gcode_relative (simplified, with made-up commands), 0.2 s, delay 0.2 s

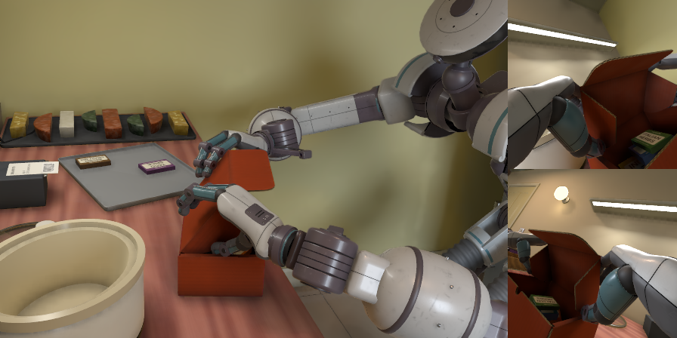R 786 80 131, 63 51 -59, 57 22 79, 59, tips 21 21 153, 30 102 155, 6 98 155. L 851 277 134, 44 -68 -59, -48 38 -79, 69, tips 21 -14 153, 30 -104 155, 6 -103 155. Base. Camera 1052 1159 613, -28 -88 -37, -96 28 5

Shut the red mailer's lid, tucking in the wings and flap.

T1 G91 G1 X-0.1 Y0.1 Z-1.1 A0.0 B0.0 C0.0 S56.7
T1 M100 (thumb) 1.3 -1.6 0.7
T1 M100 (index) 0.3 -1.7 0.1
T2 G91 G1 X-3.3 Y16.5 Z27.0 A3.2 B2.6 C3.2 S76.8
T2 M100 (thumb) 0.1 1.0 0.5
